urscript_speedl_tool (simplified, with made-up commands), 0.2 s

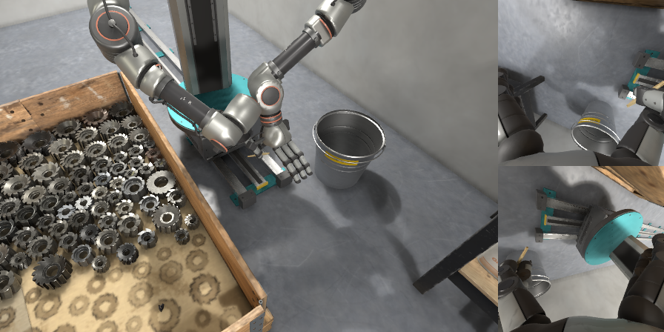R -55 679 682, -15 85 50, -80 -40 45, 126, tips 0 -102 125, 23 100 130, 0 98 133, -23 100 130. L 87 687 569, 19 94 -28, -58 34 74, 126, tips 0 103 125, 23 -102 129, 0 -102 129, -23 -100 130. Base. Camera 960, 0 77 64, 100 1 0

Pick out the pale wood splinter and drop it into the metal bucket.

right: speedl(in_tool([0.000, 0.000, 0.000, 0.00, 0.00, 0.00]), a=5)
right: rq_move(0)
right: set_thumb([0.000, 0.000, 0.000])
right: set_index([0.000, 0.000, 0.000])
right: set_middle([0.000, 0.000, 0.000])
right: set_ring([0.000, 0.000, 0.000])
left: speedl(in_tool([0.000, 0.000, 0.000, 0.00, 0.00, 0.00]), a=5)
left: rq_move(0)
left: set_thumb([0.000, 0.000, 0.000])
left: set_index([0.000, 0.000, 0.000])
left: set_middle([0.000, 0.000, 0.000])
left: set_ring([0.000, 0.000, 0.000])
set_base([0.111, 0.030, 0.64])
